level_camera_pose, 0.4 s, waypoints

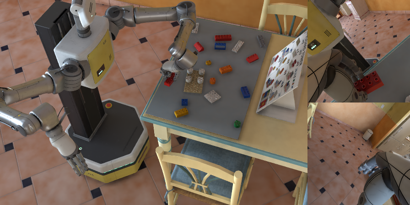R -407 1323 793, 0 100 0, 64 0 -77, 104, tips 9 -10 133, 25 112 135, 7 113 135, -11 113 131. L -18 1525 1394, 0 100 2, 86 1 -50, 26, tips 15 -29 134, 26 -71 136, 6 -71 135, -11 -46 61. Base. Camera 1608, -6 78 63, 100 7 0
R398831448500600500564500423104t500500500i500500500m500500500r500500500 L495881598500600502586501450026t500500500i500500500m500500500r500500500 B500500500

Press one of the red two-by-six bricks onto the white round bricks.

L513881609499600507596503471011t503470489i498517494m499515494r500500499
